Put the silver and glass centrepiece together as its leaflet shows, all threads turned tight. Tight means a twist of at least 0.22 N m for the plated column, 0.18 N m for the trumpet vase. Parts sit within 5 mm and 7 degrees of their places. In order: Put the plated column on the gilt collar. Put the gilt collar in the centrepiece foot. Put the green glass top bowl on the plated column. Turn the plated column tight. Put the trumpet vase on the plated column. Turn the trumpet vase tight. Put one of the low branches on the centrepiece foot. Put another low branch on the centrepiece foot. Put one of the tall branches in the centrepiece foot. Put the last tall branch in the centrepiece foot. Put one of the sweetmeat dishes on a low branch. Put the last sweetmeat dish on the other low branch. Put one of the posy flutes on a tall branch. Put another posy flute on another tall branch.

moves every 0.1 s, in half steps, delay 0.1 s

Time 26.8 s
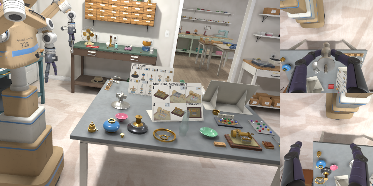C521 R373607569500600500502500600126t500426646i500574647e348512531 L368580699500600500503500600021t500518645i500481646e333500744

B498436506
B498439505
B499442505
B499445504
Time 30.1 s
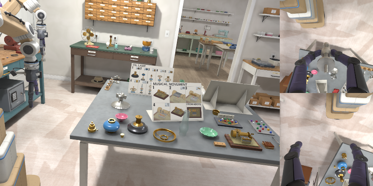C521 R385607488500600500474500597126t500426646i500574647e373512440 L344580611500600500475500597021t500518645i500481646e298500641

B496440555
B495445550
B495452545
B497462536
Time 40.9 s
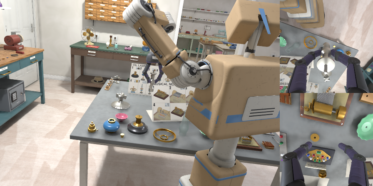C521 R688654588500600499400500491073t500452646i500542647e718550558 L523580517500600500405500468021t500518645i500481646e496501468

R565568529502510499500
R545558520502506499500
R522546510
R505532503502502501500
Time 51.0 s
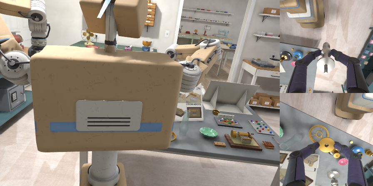C521 R547620536500600501404500470037t500474646i500527646e582532499 L392580488500600500401500485021t500518645i500481646e358500446

B501527483
B500513492
B500508497
B501511497
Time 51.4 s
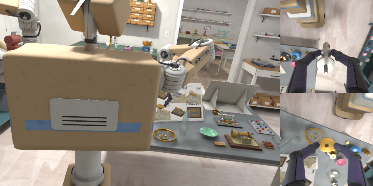C521 R541620531500600501403500476037t500474646i500527646e575532492 L383580491500600500400500491021t500518645i500481646e348500451

B501520494
B501528490
B502537487
B503545485
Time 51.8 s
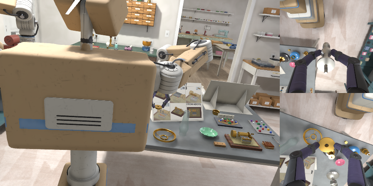C521 R536620529500600501403500477037t500474646i500527646e567532490 L378580492500600500400500492021t500518645i500481646e339501452

B503552483
B504559481
B504563479
B504568477
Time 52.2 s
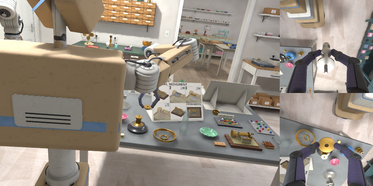C521 R520620525500600501402500482037t500474646i500527646e549532484 L360580495500600500400500497021t500518645i500481646e320500457

B504571476
B505572476
B505573476
B505573476
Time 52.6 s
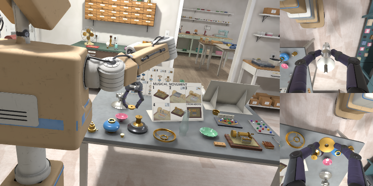C521 R497620520500600501401500489037t500474646i500527646e524532477 L336580501500600500400500504021t500518645i500481646e294500466

B504571477
B504567478
B504562479
B504557481
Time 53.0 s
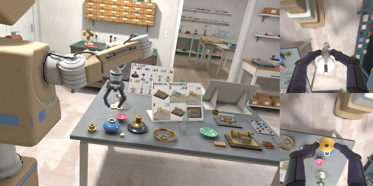C521 R474620516500600501400500496037t500474646i500527646e498532472 L311580509500600500401500511021t500518645i500481646e267500477

B503552483
B502545485
B502537488
B502529491
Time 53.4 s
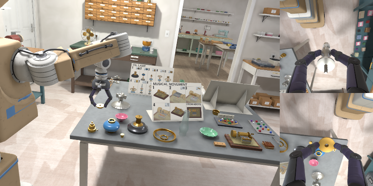C521 R456620515500600501400500501037t500474646i500527646e478532469 L294580516500600500401500516021t500518645i500481646e248500486

B501520493
B500511496
hold
hold
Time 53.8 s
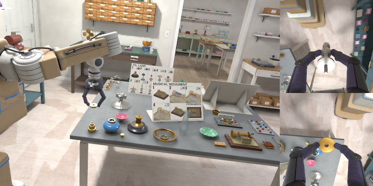C521 R449620515500600501400500503037t500474646i500527646e471532468 L287580519500600500402500518021t500518645i500481646e241500490

hold
hold
hold
hold
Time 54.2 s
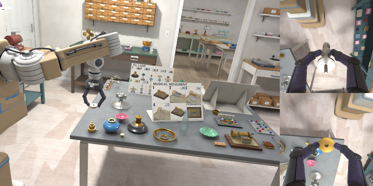C521 R450620514500600501400500503037t500474646i500527646e470532468 L287580519500600500402500518021t500518645i500481646e240500490

hold
hold
B502502500
B506507498
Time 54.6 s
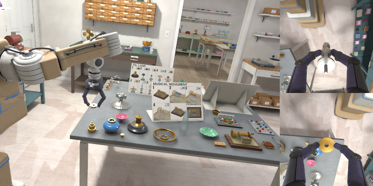C521 R449620514500600501400500503037t500474646i500527646e470532468 L287580519500600500402500518021t500518645i500481646e241500490

B513514496
B520522494
B527529492
B532535490
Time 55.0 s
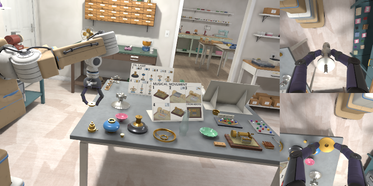C521 R445620520500600501400500504037t500474646i500527646e466532473 L283580527500600500402500519021t500518645i500481646e237500497

B537540489
B542545488
B543546488
B545548487
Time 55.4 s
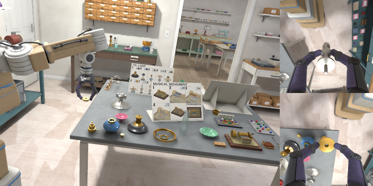C521 R434620536500600501400500507037t500474646i500527646e454532487 L272580548500600500403500522021t500518645i500481646e226500518

B545548487
B543547487
B541543488
B537540489
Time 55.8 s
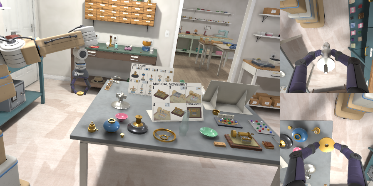C521 R421620554500600500401500511037t500474646i500527646e440532504 L260580573500600500403500526021t500518645i500481646e213500544

B533535491
B527529492
B520522494
B514515496
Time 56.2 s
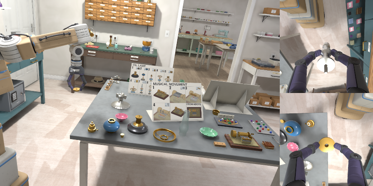C521 R413620567500600500401500514037t500474646i500527646e430532517 L252580590500600499404500529021t500518645i500481646e204500564

B506506499
B504503500
B508503500
B516505499
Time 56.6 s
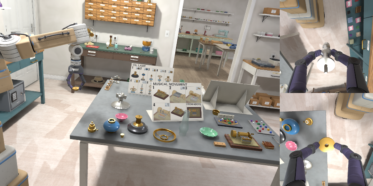C521 R412620570500600501401500514037t500474646i500527646e427532521 L251580593500600500404500529021t500518645i500481646e201500569

B522508499
B528510500
B534512500
B538513499
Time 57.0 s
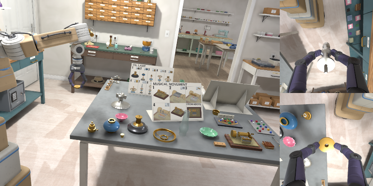C521 R411620581500600501401500514037t500474646i500527646e426532531 L251580605500600499404500529021t500518645i500481646e201500579

B541515499
B543516499
B545516499
B542515500
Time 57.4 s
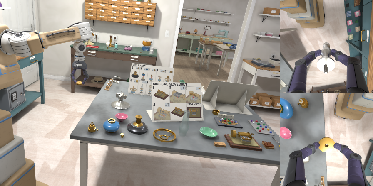C521 R410620599500600501401500515037t500474646i500527646e425532548 L250580623500600500404500529021t500518645i500481646e200500597

B541514500
B539514499
B534512499
B529511500
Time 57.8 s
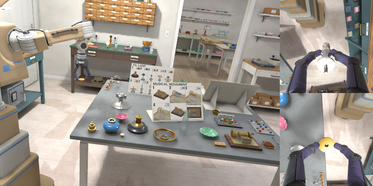C521 R409620617500600501401500515037t500474646i500527646e425532566 L249580641500600500404500530021t500518645i500481646e199500615

B523508500
B517506500
B509503500
B504501499
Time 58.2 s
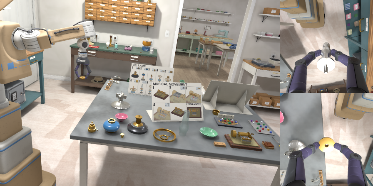C521 R409620626500600501401500515037t500474646i500527646e424532577 L248580650500600500404500530021t500518645i500481646e198500626

B504500498
B507499496
B512498493
B517497490
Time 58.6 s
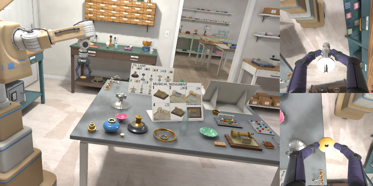C521 R410620627500600501401500516037t500474646i500527646e425532578 L250580652500600500405500530021t500518645i500481646e200500629

B522497488
B526496486
B530495483
B533495481
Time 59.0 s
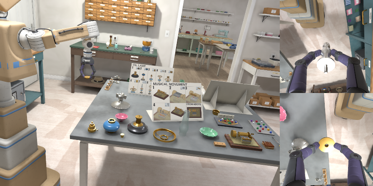C521 R417620632500600501402500519037t500474646i500527646e429532582 L258580663500600500406500534021t500518645i500481646e206500641

B537494480
B539494478
B542493476
B544493476
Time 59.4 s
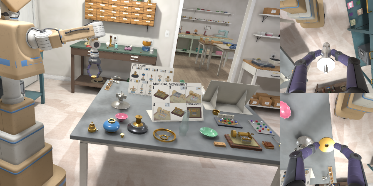C521 R429620639500600501403500525037t500474646i500527646e437532588 L272580680500600500408500540021t500518645i500481646e218500659

B546493475
B547492474
B547492474
B547492474
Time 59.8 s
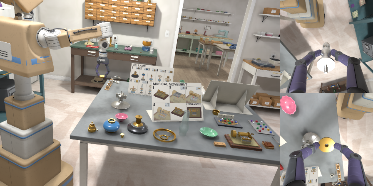C521 R443620646500600501405500532037t500474646i500527646e448532594 L289580698500600500411500546021t500518645i500481646e234500681

B547492474
B547493474
B546493475
B544493476
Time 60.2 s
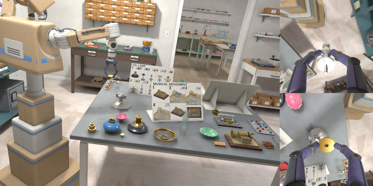C521 R458620652500600501408500539037t500474646i500527646e459532600 L309580716500600500415500553021t500518645i500481646e253500703

B541493477
B539494478
B535495481
B531495483
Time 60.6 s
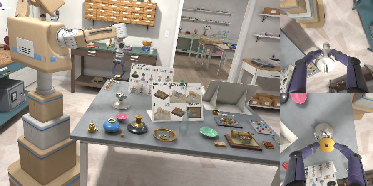C521 R472620656500600501411500545037t500474646i500527646e470532605 L327580730500600500419500558021t500518645i500481646e270500722

B529495484
B524496487
B520497489
B515498491
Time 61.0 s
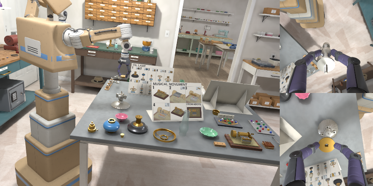C521 R481620659500600501413500549037t500474646i500527646e477532607 L340580739500600500421500562021t500518645i500481646e283500733

B510499494
B506499497
hold
hold
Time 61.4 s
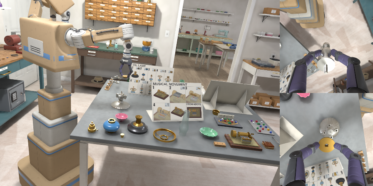C521 R484620659500600501414500550037t500474646i500527646e480532608 L344580741500600500422500563021t500518645i500481646e289500738

hold
R492520502
R487548506500498500500
R482574509
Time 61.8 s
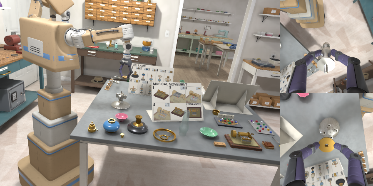C521 R483623660500600500414500550037t500474646i500527646e480533609 L344580741500600500422500563021t500518645i500481646e289500738

R479584512502498499500
R478582511502498499500
R483570507
R488548503502498499500
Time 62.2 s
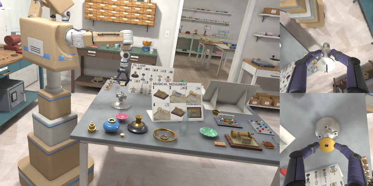C521 R480641662500600500413500549037t500474646i500527646e481543614 L344580741500600500422500563021t500518645i500481646e289500738

R496532499
R498520499
R498512499
R498504499
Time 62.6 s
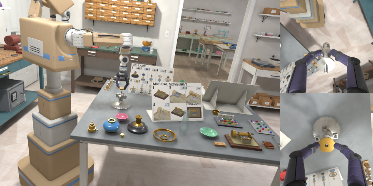C521 R479648663500600501412500548037t500474646i500527646e481548617 L344580741500600500422500563021t500518645i500481646e289500738

hold
hold
hold
R499504498
R501510498
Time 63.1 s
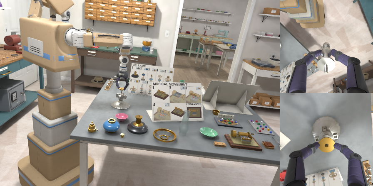C521 R479648663500600501412500548037t500474646i500527646e481548617 L344580741500600500422500563021t500518645i500481646e289500738

R502512499
R500508500
R498506499
R497506497e499500511
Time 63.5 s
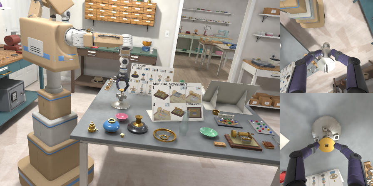C521 R479651663500600501412500548037t500474646i500527646e480550617 L344580741500600500422500563021t500518645i500481646e289500738

R498508499
R500510500
R499514496
R498514499
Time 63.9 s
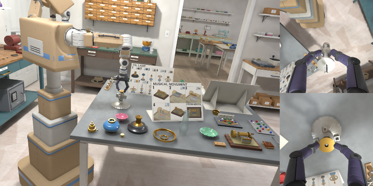C521 R479654663500600501412500548037t500474646i500527646e480551618 L344580741500600500422500563021t500518645i500481646e289500738

R498514499
R498514499
hold
hold
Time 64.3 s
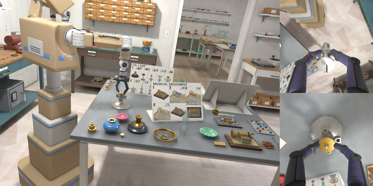C521 R479657663500600501412500548037t500474646i500527646e480553619 L344580741500600500422500563021t500518645i500481646e289500738

hold
R499498498500502500500t500507499i500490498
Rt500500499i500499500
Rt500498500i500502500
R498496499t500496500i500504500
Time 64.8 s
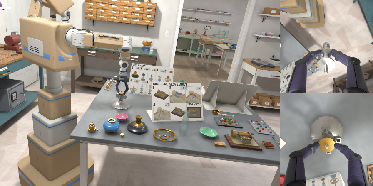C521 R479657663500600501413500549040t500472646i500528646e480553619 L344580741500600500422500563021t500518645i500481646e289500738

R498488499t500489500i500510500
R498478499500498500500t500478500i500522500
R499468498t500469500i500531500
R498462494t500465500i500531501
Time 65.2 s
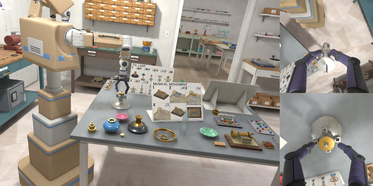C521 R479655663500600501412500548073t500455646i500544647e480552619 L344580741500600500422500563021t500518645i500481646e289500738

R498462480t500479500i500523499
R500470458i500513499
R503484432t500496499
R501498412498500501500
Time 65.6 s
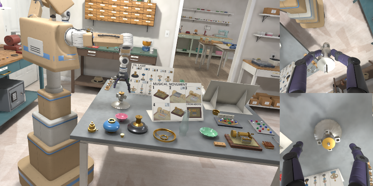C521 R480648657501600501412500548126t500428647i500573647e481548613 L344580741500600500422500563021t500518645i500481646e289500738

R503506403t500498500e506514415
R504508405
R502506420
R501502446
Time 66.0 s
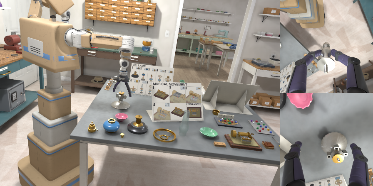C521 R481650638500600501412500548126t500425646i500574647e483550595 L344580741500600500422500563021t500518645i500481646e289501738

R500500471
hold
R498498499
hold
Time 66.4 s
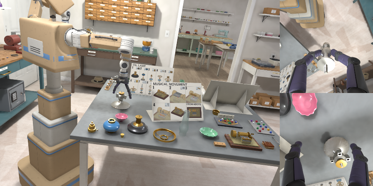C521 R481650633500600500412500548126t500425646i500574647e482550588 L344580741500600500422500563021t500518645i500481646e289501738

hold
hold
B498500500
B490501501
B478501503
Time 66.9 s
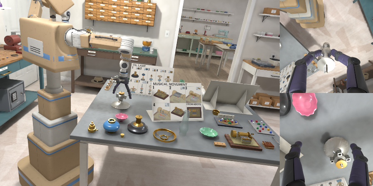C521 R481651633500600500412500548126t500425646i500574647e482550588 L344580741500600500422500563021t500518645i500481646e289501738

B465502505
B455503506
B447503507
B439503508
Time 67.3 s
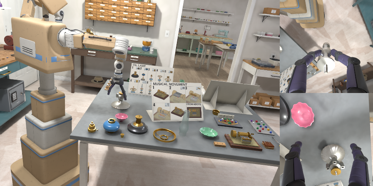C521 R470650622500600500412500547126t500425646i500574647e474550579 L331580729500600500421500562021t500518645i500481646e278500727

B434504509
B432504509
B431504509
B434503509
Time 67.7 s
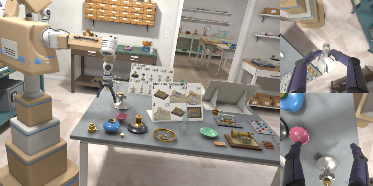C521 R453650605500600500411500545126t500425646i500574647e458550563 L311580708500600500420500560021t500518645i500481646e259501706

B441503508
B445503508
B456503506
B465502505
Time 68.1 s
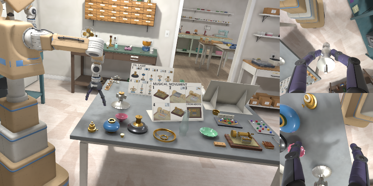C521 R437650589500600500409500543126t500425646i500574647e443550547 L293580689500600500418500558021t500518645i500481646e241501684

B477501503
B489501501
R500498500 B491498500
B483494501
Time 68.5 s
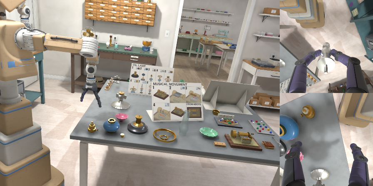C521 R432650583500600500409500542126t500425646i500574647e437550540 L287580682500600500418500557021t500518645i500481646e234501675

B470489502
B458485503
B449482504
B444480504
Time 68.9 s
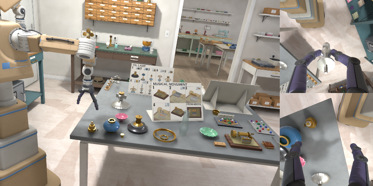C521 R428650570500600500409500541126t500425646i500574647e434550527 L283580667500600500418500557021t500518645i500481646e229500663

B442479503
B444480503
B449482503
B459485503
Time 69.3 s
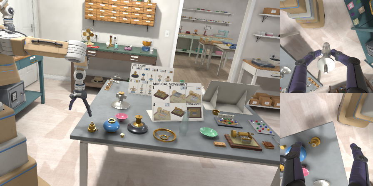C521 R422650547500600500409500540126t500425646i500574647e428550505 L276580643500600500417500556021t500518645i500481646e222501638

B470489502
B484495501
B493497501
B495494501
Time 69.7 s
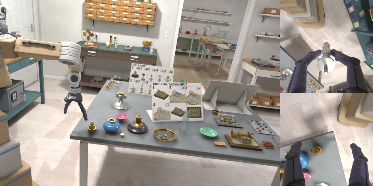C521 R419650536500600501408500540126t500425646i500574647e425550493 L272580631500600500417500555021t500518645i500481646e219501624

B491488502
B486481504
B482476506
B478470507
